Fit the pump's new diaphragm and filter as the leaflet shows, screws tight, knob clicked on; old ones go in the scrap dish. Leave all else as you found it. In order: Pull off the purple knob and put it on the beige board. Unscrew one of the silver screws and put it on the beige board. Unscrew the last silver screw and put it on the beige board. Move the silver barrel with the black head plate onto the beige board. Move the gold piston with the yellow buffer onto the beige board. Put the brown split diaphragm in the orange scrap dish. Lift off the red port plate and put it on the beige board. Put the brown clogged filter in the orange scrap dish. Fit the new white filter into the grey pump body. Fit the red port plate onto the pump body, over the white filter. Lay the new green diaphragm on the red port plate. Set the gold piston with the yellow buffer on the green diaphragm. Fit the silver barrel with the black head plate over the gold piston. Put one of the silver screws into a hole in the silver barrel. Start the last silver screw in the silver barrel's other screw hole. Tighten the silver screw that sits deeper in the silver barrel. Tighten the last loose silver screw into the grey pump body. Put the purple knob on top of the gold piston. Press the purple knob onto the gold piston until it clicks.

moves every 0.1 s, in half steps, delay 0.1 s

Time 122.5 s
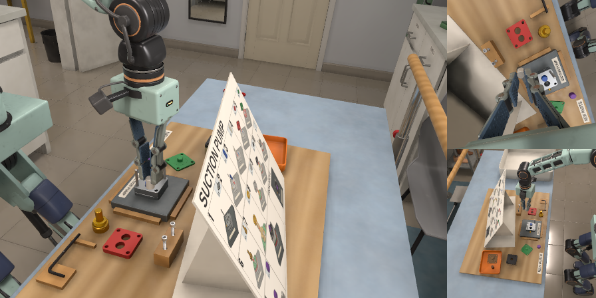C533 R472607391500600500414500551015e397502421

R493498580502538501500
R493504580502536501500
R493528559502528501500
R497556532500516500500
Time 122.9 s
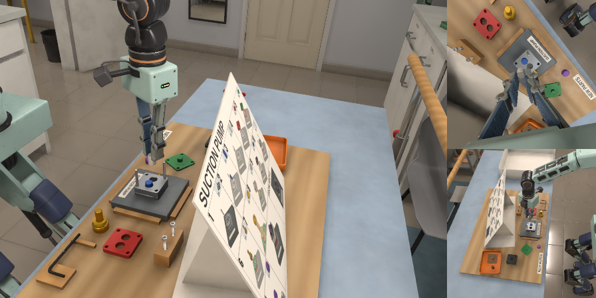C533 R470607409500600500431500573015e393499429

R499564512
R501550503
R500526500
R498510499
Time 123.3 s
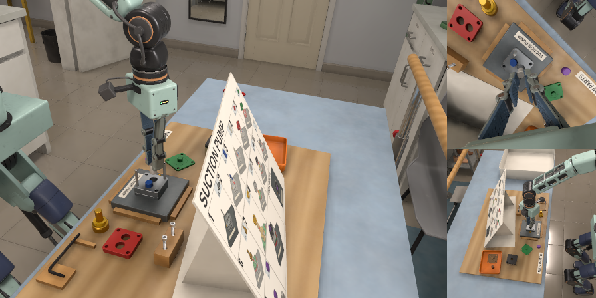C533 R470618413500600500437500577015e398501428

R498500499500500500500
hold
R500500500
R500506500
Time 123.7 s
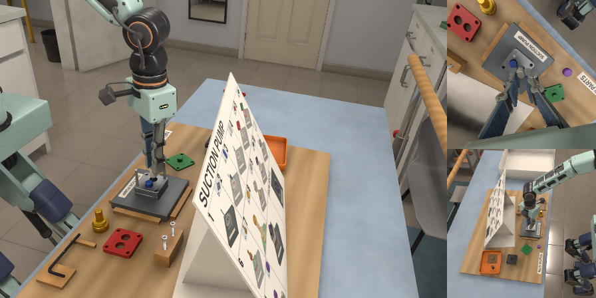C533 R470619413500600500437500577015e398501428

R500514500
R500516500
R500516500
R500514500
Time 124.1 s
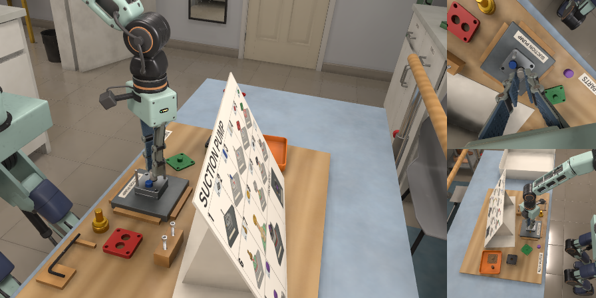C533 R470622413500600500437500577015e399502428

R500514500
R500516500
R500518500
R500518500
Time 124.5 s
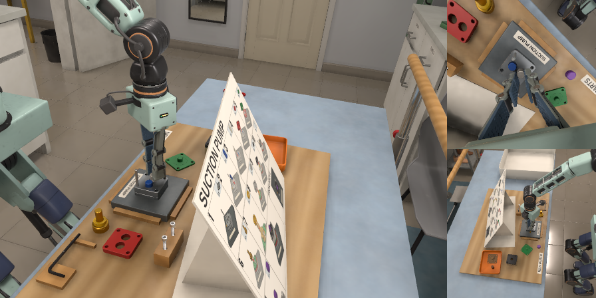C533 R470624413500600500437500577015e400502427

R500518500
R500524500
R500528500
R500528500
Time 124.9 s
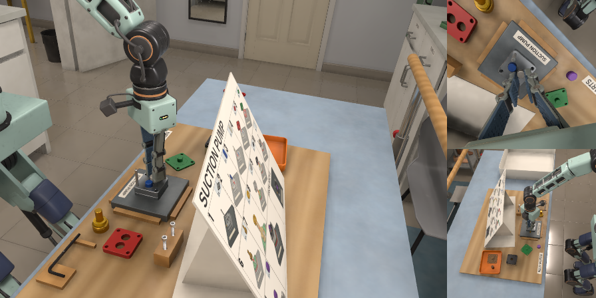C533 R470625413500600499437501577015e401503427

R500528500
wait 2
R500522500
R500516500
R500510500
R500506500
